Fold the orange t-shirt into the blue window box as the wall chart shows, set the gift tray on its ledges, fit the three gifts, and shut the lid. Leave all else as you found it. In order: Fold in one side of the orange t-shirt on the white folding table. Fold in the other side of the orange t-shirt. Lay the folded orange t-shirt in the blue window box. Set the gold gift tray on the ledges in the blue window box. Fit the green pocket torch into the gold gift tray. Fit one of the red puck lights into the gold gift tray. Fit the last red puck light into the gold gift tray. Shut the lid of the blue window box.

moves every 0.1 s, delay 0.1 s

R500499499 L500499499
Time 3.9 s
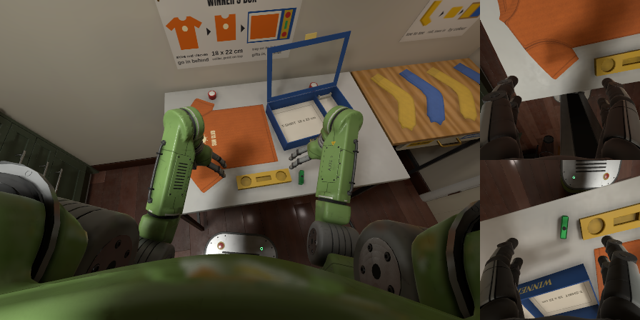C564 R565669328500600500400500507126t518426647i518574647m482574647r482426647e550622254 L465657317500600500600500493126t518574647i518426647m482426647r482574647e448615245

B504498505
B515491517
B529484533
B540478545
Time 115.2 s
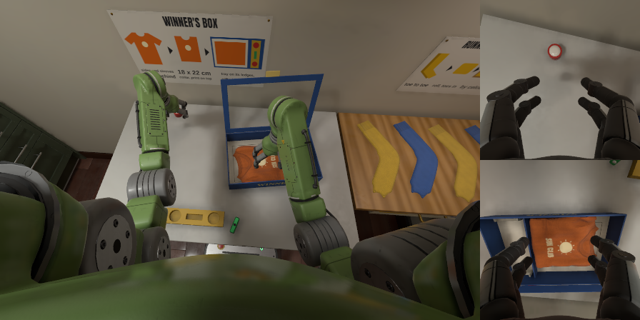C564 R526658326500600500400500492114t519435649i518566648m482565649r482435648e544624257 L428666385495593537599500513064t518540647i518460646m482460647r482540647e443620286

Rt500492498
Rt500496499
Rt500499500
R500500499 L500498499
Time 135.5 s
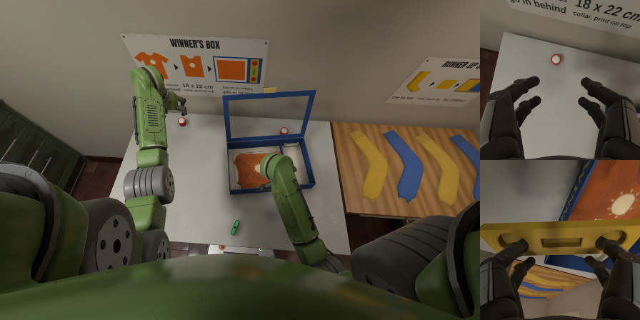C564 R546687318533593515458500591101t518444646i518562646m482549647r482450647e549641237 L428661385495593537599500513064t518540647i518460646m482460647r482540647e443616287

R522500522500511499500t500506500i500490501m500499500r500501500
R521500522500510499500i500492501m500502500r500498500
R519500521501510500500
R516501518501508500500t500505501i500493501m500503500r500497500
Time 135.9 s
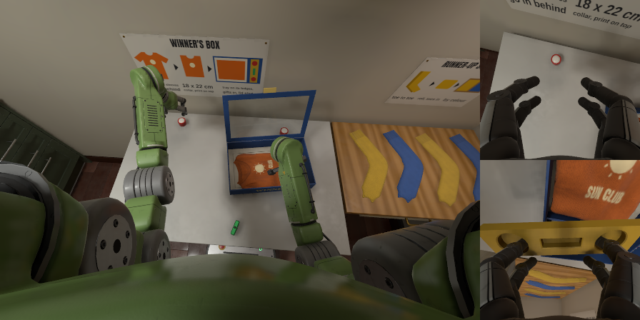C564 R556687328536593509474501597101t518444646i518561646m482549647r482451647e547641248 L427661385495593537599500513064t518540647i518460646m482460647r482540647e443616286

R514501516500507500500i500493501
R511500515500506500500i500494501r500498500
R509500513501504500500m500502500
R508501512501503500500i500493501m500500499r500500499
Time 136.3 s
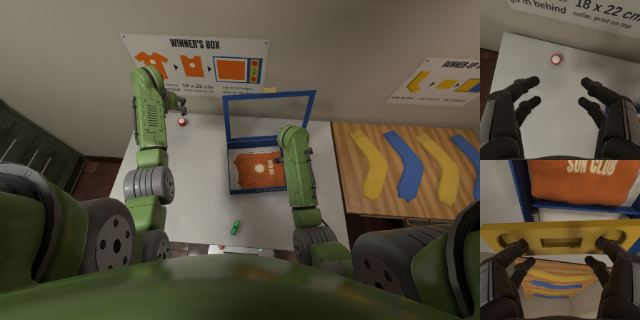C564 R562688335536593505484500599101t518444647i518562646m482551647r482448647e546640256 L427661385495593537599500513064t518540647i518460646m482460647r482540647e443616286

R507502511500503500500t500507500i500489502m500497500r500503500
R506502509t500509500i500485502m500493500r500506500
R505501509501502500500t500508500i500488501m500496500r500504500
R505501508501502500500t500507500i500490501m500499500r500501500
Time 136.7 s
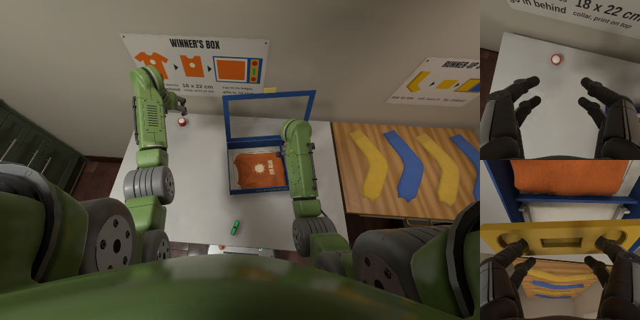C564 R565689340536593504488501599101t518444646i518561646m482547647r482452647e546639261 L427661385495593537599500513064t518540647i518460646m482460647r482540647e443616286

R505502507500502500500t500506500i500491501m500503500r500498500
R504502506i500492501m500504500r500497500
R503502505501501500500t500505501i500493501r500497500
R503502505501501500500m500503500r500497500
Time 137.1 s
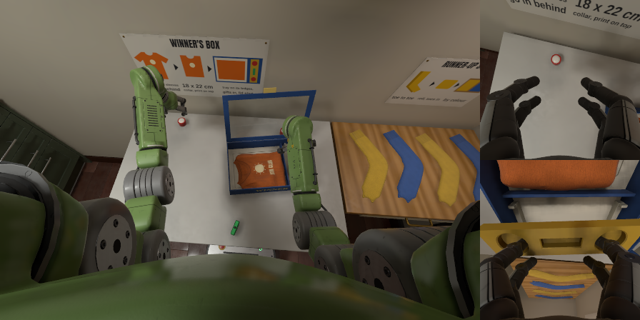C564 R566690344536593503491500600101t518444646i518561646m482549647r482451647e547639265 L427661384495593537599500513064t518540647i518460646m482460647r482540647e443616286

R502502504500501500500i500494501
R501502503r500498500
R501502503
R501502502
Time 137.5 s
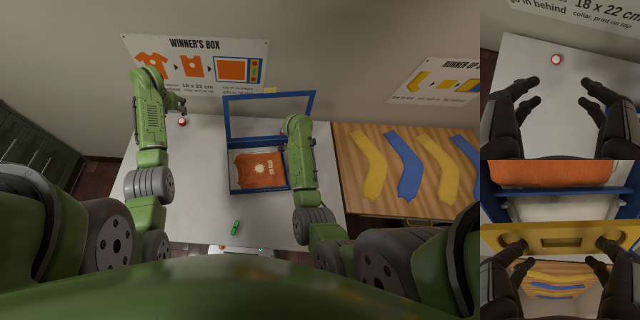C564 R567691346536593503492500600101t518444646i518562646m482551647r482448647e547638267 L427661384495593537599500513064t518540647i518460646m482460647r482540647e443616286

R501501501t500506500i500491501m500498500r500502500
R501500501t500507500i500490502m500497500r500504500
Ri500489502m500496500
R500500499m500498500
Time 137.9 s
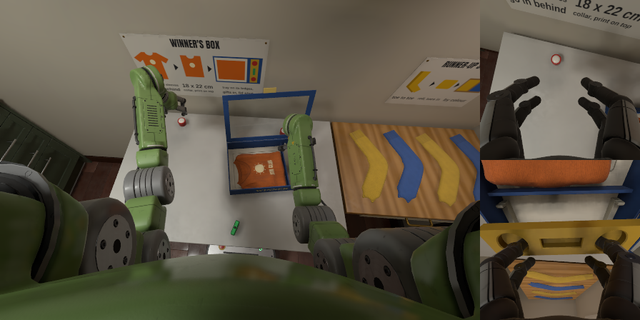C564 R568692347536593503492500600101t518444646i518562646m482549647r482450647e547638268 L427661384495593537599500513064t518540647i518460646m482460647r482540647e443616286

Rt500506500i500491501m500501500r500499500
Ri500492501r500498500
Rt500505501i500493501m500503500r500497500
R500499499500501500500
R500500499i500494501m500502500r500498500
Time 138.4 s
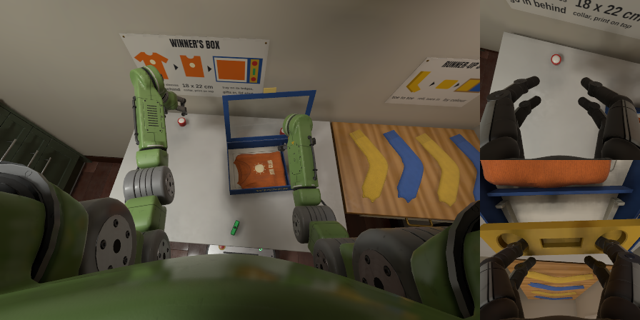C564 R568692347536593503492500600101t518444646i518562646m482550647r482449647e547638268 L427661384495593537599500513064t518540647i518460646m482460647r482540647e443616286

R500501498r500498500
R500502497m500501500
R500502498501500500500i500492501m500499500r500501500
R500502498t500508500i500487502m500495500r500505500
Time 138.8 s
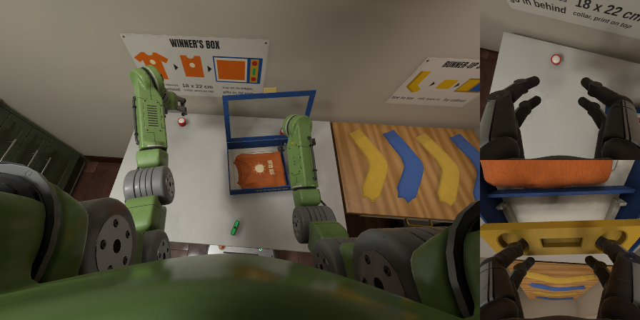C564 R567693346537593503493500600101t518444647i518562646m482551647r482448647e547638267 L427661384495593537599500513064t518540647i518460646m482460647r482540647e443616286

R500502498t500509500i500484502m500493500r500508500
Ri500485502
Rt500508500i500488501m500499500r500502500
Rt500507500i500490501m500502500r500497500
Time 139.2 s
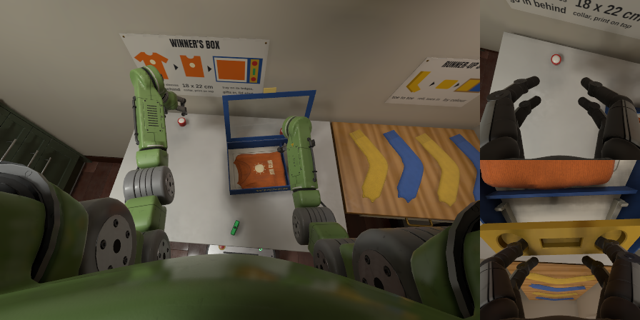C564 R567694346537593503493500600100t518444646i518561646m482546647r482454647e547639267 L427661384495593537599500513064t518540647i518460646m482460647r482540647e443616286

Rt500506500i500491501m500504500r500495500
Rt500505501i500493501m500505500r500495500
R500500499r500496500
R501501500i500494501m500503500
R501502500r500498500
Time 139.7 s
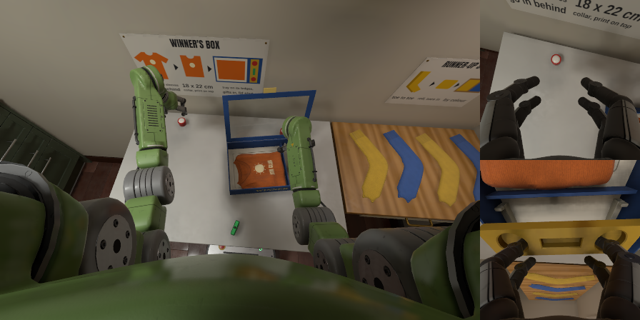C564 R567694346536593503493500600101t518444646i518561646m482550647r482449647e547639267 L427661384495593537599500513064t518540647i518460646m482460647r482540647e443616286

R500503499
R500504499i500494501m500501500
R500505499t500506500i500491501m500498500r500502500
R500506499t500508500i500487502m500495500r500505500
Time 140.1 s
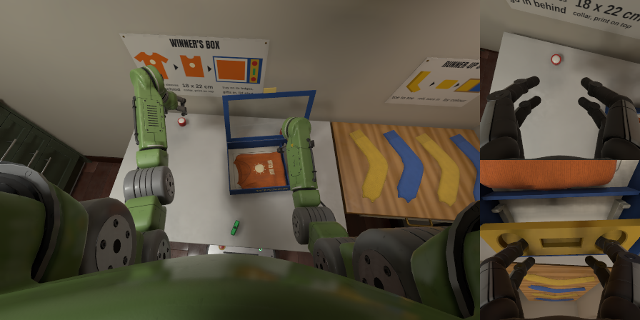C564 R567696346537593503493500600101t518444647i518562646m482551647r482448647e547639267 L427661384495593537599500513064t518540647i518460646m482460647r482540647e443616286

R500507499t500509500i500485502m500493500r500507500
R500507499i500487502m500495500r500505500
R500507498t500507500i500489501m500499500r500501500
R501506499i500491501m500503500r500497500
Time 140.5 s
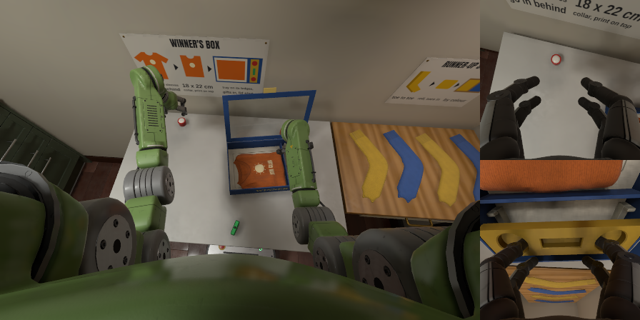C564 R567700346537593503493500600100t518444646i518561646m482545647r482454647e547639267 L427661384495593537599500513064t518540647i518460646m482460647r482540647e443616286

R501505499t500506501i500492502m500504500r500496500
R500504499t500505501i500493501m500504500r500496500
R500503499m500504500r500497500
R500502499i500493501r500497500
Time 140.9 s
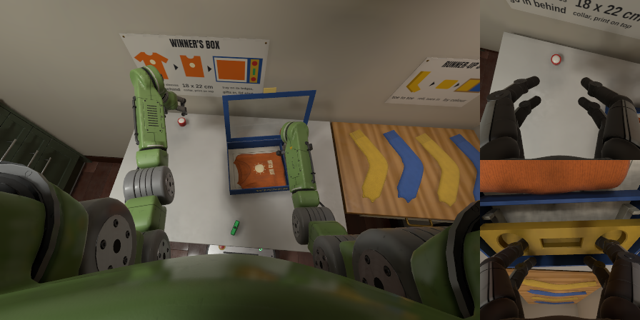C564 R567702346537593503493500600101t518444646i518562646m482549647r482450647e547639267 L427661384495593537599500513064t518540647i518460646m482460647r482540647e443616286

Ri500494501
hold
Ri500493501
Rt500507500i500489501m500496500r500504500
R500500499t500508500i500486502m500495500r500506500
R500501499t500510500i500485502m500493500r500507500
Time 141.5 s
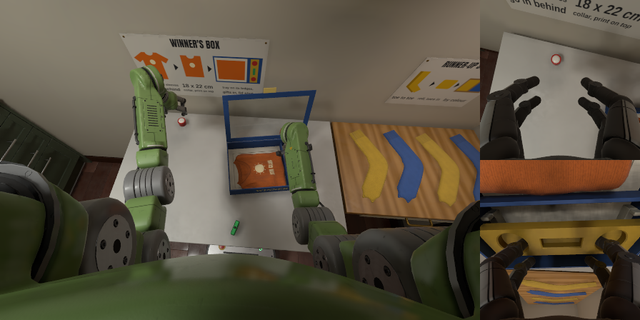C564 R567702346537593503493500600101t518444646i518561646m482548647r482451647e547639267 L427661384495593537599500513064t518540647i518460646m482460647r482540647e443616286

R500502499t500509501i500488502m500497500r500503500
R500503499t500507501i500490502m500501500r500499500
R501504499t500506500i500491501m500504500r500496500
R501504499i500492501m500504500r500495500
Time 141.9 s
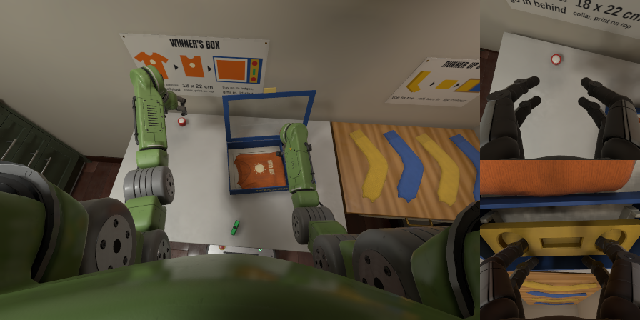C564 R567704346537593503493500600101t518444646i518561646m482547647r482453647e547639267 L428661385495593537599500513064t518540647i518460646m482460647r482540647e443616286

R501504499t500505500i500493501m500504500
R500503499
R500504498i500494501r500497499
R501505498m500502499
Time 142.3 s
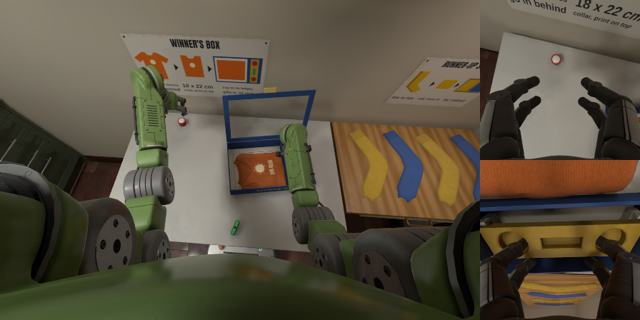C564 R567704347536593504492499600101t518444646i518562646m482550647r482450647e547640268 L428661385495593537599500513064t518540647i518460646m482460647r482540647e443616287

R501505498m500502499
Rt500504501r500497500
Rm500502500
hold
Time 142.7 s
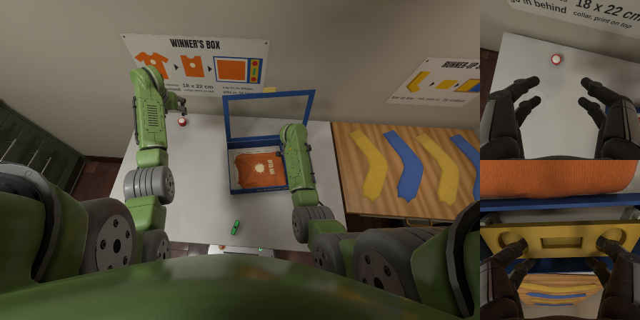C564 R567704347536593504492499600102t518444646i518562646m482551647r482449647e547639268 L428661385495593537599500513064t518540647i518460646m482460647r482540647e443616287

hold
R501503497i500494501
R501501497
R501499498500500500500
R501497499m500499500r500499500
R500497499t500506500i500491501m500496500r500503500
R499497499t500507500i500490502m500497500
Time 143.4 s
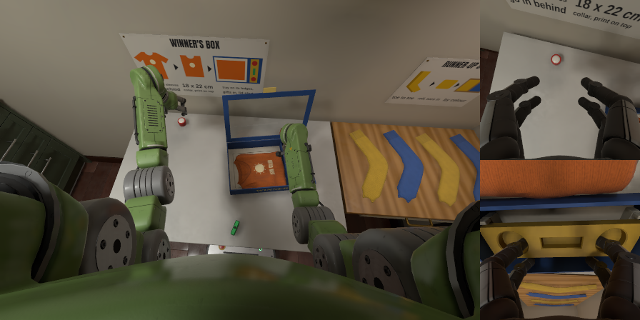C564 R567704347536593503492499600102t518444646i518562645m482550647r482448647e547639267 L427661384495593537599500513064t518540647i518460646m482460647r482540647e443616286

R498498499i500489502
R498499499i500491501r500500501
Rt500505500i500492501m500501500r500498500
Rm500502500
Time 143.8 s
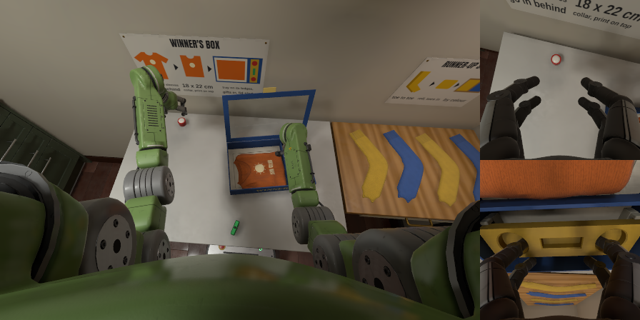C564 R567703347536593503492499600101t518444646i518562646m482549647r482450647e547639267 L427661384495593537599500513064t518540647i518460646m482460647r482540647e443616286

Ri500493501
Rm500502500r500498500
Ri500494501m500502500
Rt500504501
R499499499
Rr500499500
Rt501506501i500492502m500499500r500501500
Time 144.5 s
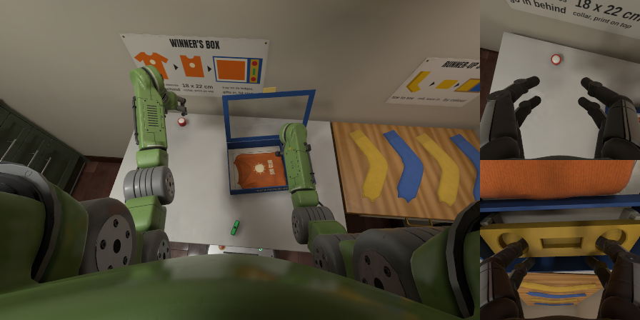C564 R566703347536593503492499600102t518444646i518562646m482552647r482448647e546639267 L427661384495593537599500513064t518540647i518460646m482460647r482540647e443616286

Rt501507500i500488502m500496500r500504500
Rt500508500i500486502m500494500r500506500
Rt500509500m500494500
R500500499t500508500i500489501m500498500r500501500
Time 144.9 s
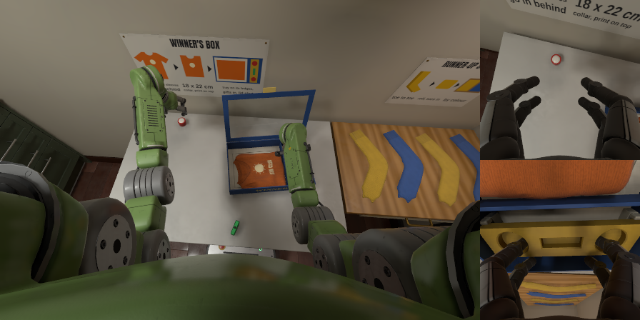C564 R566703347536593503492499600101t518444646i518561646m482548647r482452647e547639267 L427661384495593537599500513064t518540647i518460646m482460647r482540647e443616286

R500501499t500506500i500491501m500502500r500498500
R500501499i500492501m500504500r500497500
R500501499t500505501m500504500r500496500
R500502499i500493501m500503500
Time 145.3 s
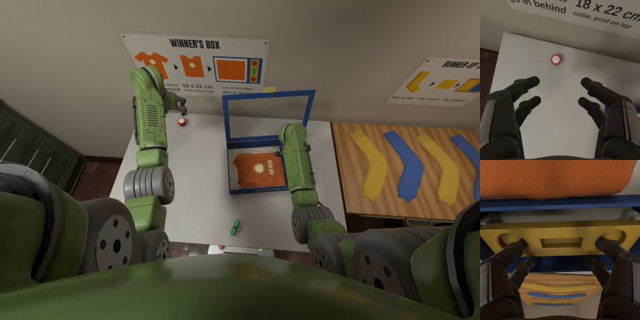C564 R566704347536593503492499600101t518444646i518561646m482549647r482451647e546639267 L427661384495593537599500513064t518540647i518460646m482460647r482540647e443616286

R500503499m500502500
R500502499i500494501m500502500r500498500
R500501499t500505500
R500501498
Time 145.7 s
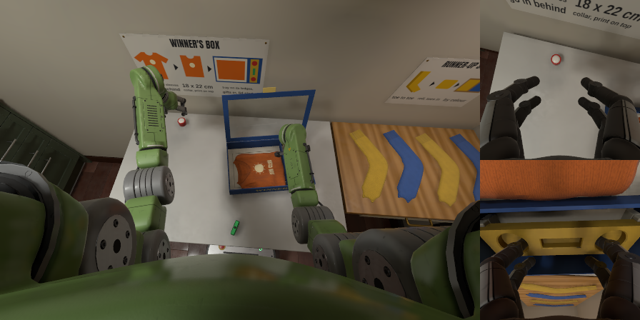C564 R566705347536593503492499600101t518444646i518562646m482551647r482448647e546639267 L427661384495593537599500513064t518540647i518460646m482460647r482540647e443616286

Ri500493501
Rt500507501i500490502m500497500r500503500
Ri500488502m500495500r500505500
Rt500508501i500487502m500494500r500506500
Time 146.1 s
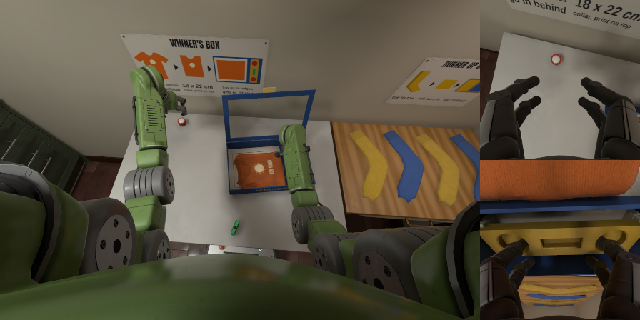C564 R566705346536593503493499600101t518444646i518562646m482549647r482450647e546640267 L427661384495593537599500513064t518540647i518460646m482460647r482540647e443616286

Ri500488501m500497500r500503500
R500500499t500507500i500490501m500501500r500499500
Rt500506500i501492501m500503500r500497500
Rm500504500r500496500
R501500500t500505500i500493501
Rm500503500
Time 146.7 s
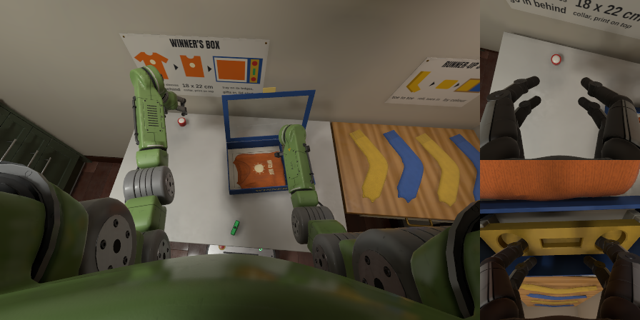C564 R566706346536593503493500600101t518444646i518561646m482549647r482450647e547640268 L427661384495593537599500513064t518540647i518460646m482460647r482540647e443616286

Ri500494501r500498500
Rt500504501m500502500r500498500
Rt500499502i500498502m500506501r500494501
Rt500491502i500503502m500512501r500487501
Rt500485501i500506502m500515501r500482500
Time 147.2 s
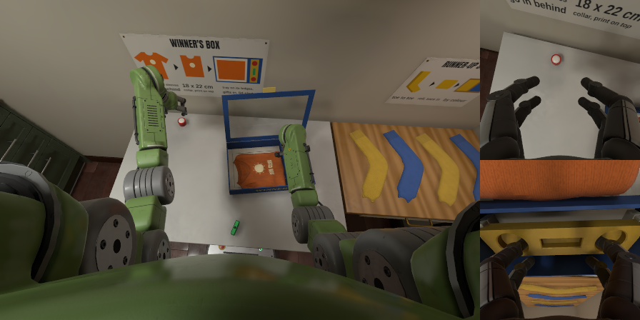C564 R566705347536593503492500600103t518443647i518562647m482555647r482445648e547639268 L427661385495593537599500513064t518540647i518460646m482460647r482540647e443616286

Ri500512500m500516499r500488499
Rm500511498r500490498
Rt501497499m500506499r500495499
hold
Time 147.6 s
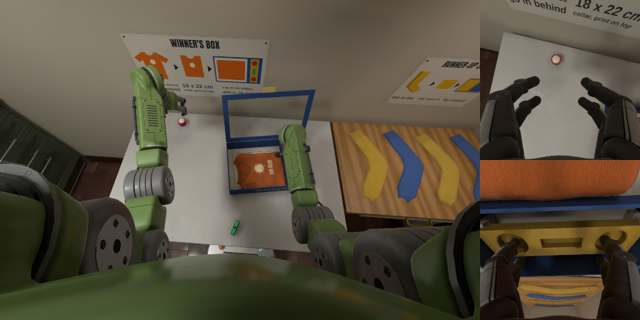C564 R566706347536593503493499600126t518428648i518574647m482572647r482428647e547639268 L427661385495593537599500513064t518540647i518460646m482460647r482540647e443616286

Rt501496499
Rt500497499
R500496498
R500491499t500501500
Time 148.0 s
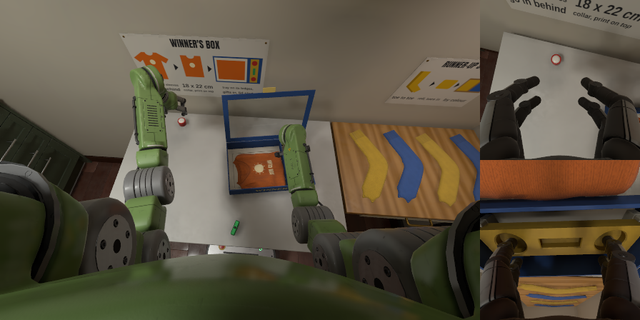C564 R566706347536593503492500600126t519425646i518575647m482574647r482426647e547640267 L427661384495593537599500513064t518540647i518460646m482460647r482540647e443616286

R500488499
R500488499
R500488499
R500488499t500502500i500498500m500498500r500502500
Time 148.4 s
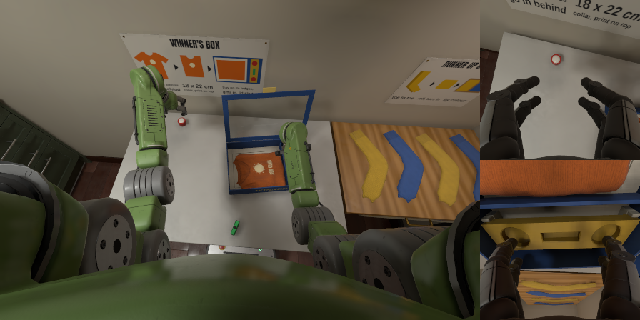C564 R566701346536593503492499600126t519426646i518575647m482574647r482426647e547639267 L427661384495593537599500513064t518540647i518460646m482460647r482540647e443616286

R500488500t500508500i500492500m500493500r500507500
R500490499t500512500i500488500m500489500r500512500
R499490496t500511500i500490499m500489499r500511499
R497489495t500508500i500490499m500490499r500511499
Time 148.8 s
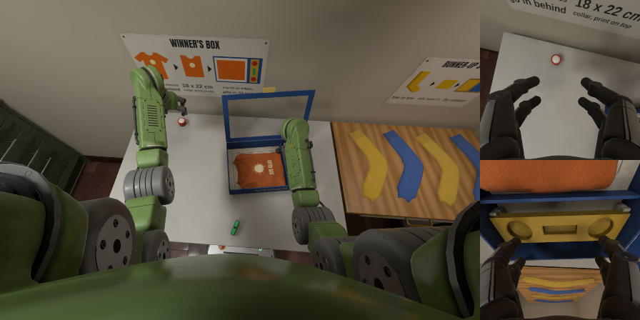C564 R566696346536593503492499600112t519436647i518564647m482565647r482436647e546639266 L427661384495593537599500513064t518540647i518460646m482460647r482540647e443616286

R494488494t500506500i500490500m500489500r500511500
R493489492t500505500i500488500m500488500r500513500
R491488489499498501500t500505500i500488500m500487500r500513500
R489488486499497501500t500507500i500489500m500488500r500512500
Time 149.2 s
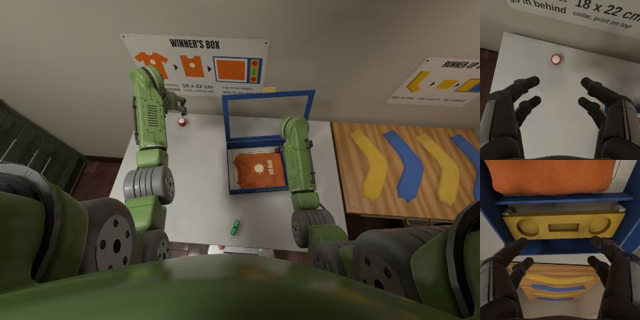C564 R563691343536593504492499600091t519444647i518552647m482551647r482450647e546639264 L427661384495593537599500513064t518540647i518460646m482460647r482540647e443616286

R486489484499495501500t500508500i500488500m500488500r500512500
R483490482498493502500t500509500i500488500m500488500r500512500
R481490479498492502500t500509500i500488500m500488500r500512500
R480490477498492502500t500509500i500488500m500488500r500512500
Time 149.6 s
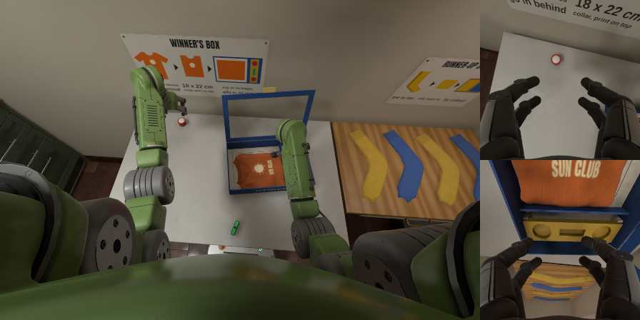C564 R556686336533594505483501599067t519454647i518538647m482537647r482464646e545640256 L427661385495593537599500513064t518540647i518460646m482460647r482540647e443616286

R478492475498492502500t500509500i500494500m500495500r500505500
R475493474498491503500t500512500i500495500m500495500r500505500
R473494472497491503500t500512500i500496500m500497500
R472494470497491503500t500502499i500494499m500494499r500505499
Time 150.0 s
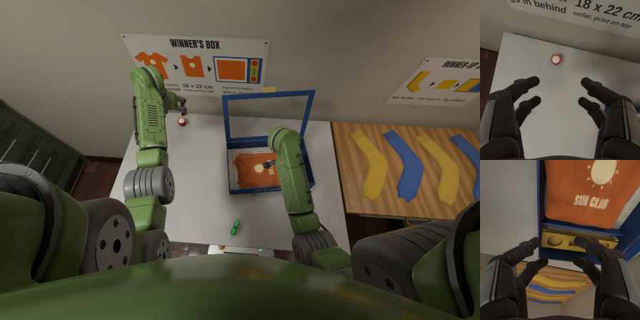C564 R544683324529596507468503595043t519469647i518528647m482528647r482473647e546639247 L427661385495593537599500513064t518540647i518460646m482460647r482540647e443616286

R471496469498491503500t500511497i500479494m500480494r500519494
R470498469498491503500t500504500i500499500m500499500r500500501
R470499469497491503500t500510498i500490497m500491497r500509497
R470500469497490503500t500498502i500510503m500510503r500490503e509495486
